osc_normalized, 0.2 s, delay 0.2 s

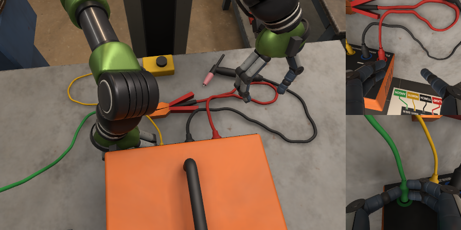R 500 -113 57, 16 25 -96, -6 97 24, 7, tips 0 -11 127, 12 13 130, -12 14 130. L 423 174 174, 42 -6 -90, -8 99 -10, 70, tips 0 44 145, 12 -43 145, -12 -43 145. Base. Camera 641 -65 617, -39 8 -92, 14 99 3

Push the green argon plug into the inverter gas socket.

[-0.011, -0.013, 0.047, 0.000, 0.000, 0.000, 0.78, 0.000, -0.021, 0.002, 0.000, 0.017, 0.002, 0.000, 0.021, 0.001, 0.000, 0.000, 0.000, 0.000, 0.000, 0.000, -0.11, 0.000, 0.000, 0.000, 0.000, 0.000, 0.000, 0.000, 0.000, 0.000, 0.000, 0.000, 0.000]
